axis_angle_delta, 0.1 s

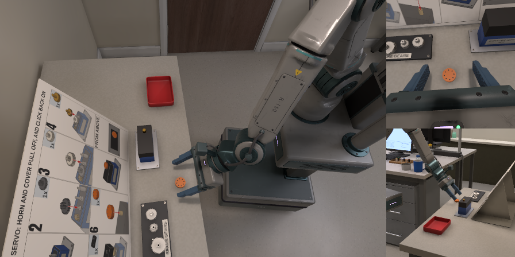R 503 321 43, 69 17 -70, 24 -97 0, 84. Camera 512 528 688, -5 -50 -87, -99 -5 9

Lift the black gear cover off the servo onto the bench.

position: 2.2 -2.0 2.6; rotation: 0.00 0.02 -1.00 0.5; gripper: 9.4
